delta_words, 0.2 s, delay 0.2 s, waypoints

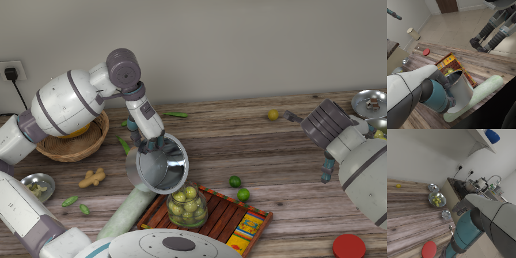R 250 1181 1038, 0 100 0, 70 0 71, 119, tips 21 -14 152, 30 130 154, 6 130 155. L -273 1284 1233, -32 92 22, -76 -38 53, 0, tips 21 -53 152, 29 -72 153, 6 -74 154. Camera 1543, -7 71 70, 100 10 0

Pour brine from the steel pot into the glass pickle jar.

R near 1 L right 1 up 2 near 1 tipright 1t502483493i500515494m500509496
